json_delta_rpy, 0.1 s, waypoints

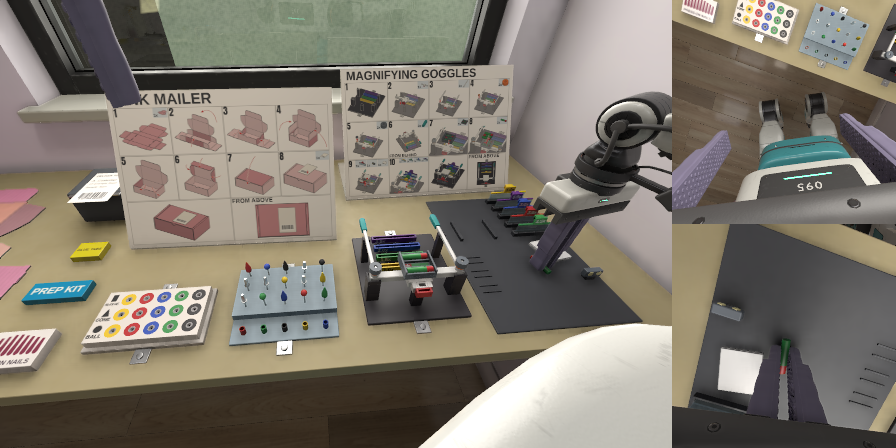R 242 -566 17, 0 0 -100, 31 95 0, 9. L 304 27 386, 0 0 -100, 0 -100 0, 128. Base. Head -33 40. Camera 141 -47 415, 64 -42 -64, -55 -84 0

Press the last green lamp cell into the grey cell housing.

{"right": {"position": {"x": 1.2, "y": 1.2, "z": 43.8}, "rotation": {"roll": -0.1, "pitch": 0.2, "yaw": 0.2}, "grip": 0.00}, "left": {"position": {"x": -0.4, "y": -0.6, "z": -0.5}}, "base": {"forward": 0.1, "left": -0.1, "turn_left": 0.0}, "head": {"pan": 1.0, "tilt": -0.8}}
